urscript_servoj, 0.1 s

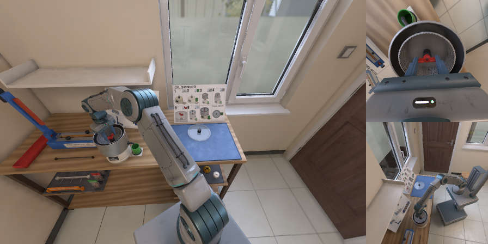R joints -5 51 25 69 -21 64 0, 666 203 995, 1 0 -100, -51 86 0, 43. Torso joints 570. Base. Head -31 43. Camera -5 108 1587, 63 -38 -68, -51 -86 0
servoj([-0.0872, 0.8817, 0.4385, 1.2069, -0.3744, 1.1206, 0.0069])
rq_move(155)
set_torso([0.570])
set_base([0.000, 0.000, 0.0000])
set_head([-0.5377, 0.7428])

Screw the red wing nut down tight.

servoj([-0.1386, 0.8610, 0.3348, 1.2140, -0.2805, 1.1061, 0.4499])
rq_move(167)
set_torso([0.569])
set_base([0.000, 0.000, -0.0001])
